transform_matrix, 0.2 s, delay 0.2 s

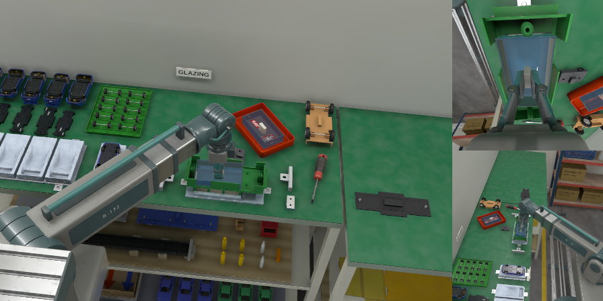R 490 -372 70, 6 -5 -100, 100 1 6, 10. Base. Camera -562 -425 1337, 67 2 -74, 9 -99 5
matrix: -0.003 0.998 0.065 0.490 0.999 0.006 -0.046 -0.372 -0.046 0.065 -0.997 0.070; gripper: 0.010
base: 0.000 0.000 0.000

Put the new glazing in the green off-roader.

matrix: -0.005 1.000 0.003 0.492 1.000 0.005 -0.002 -0.374 -0.002 0.003 -1.000 0.063; gripper: 0.008
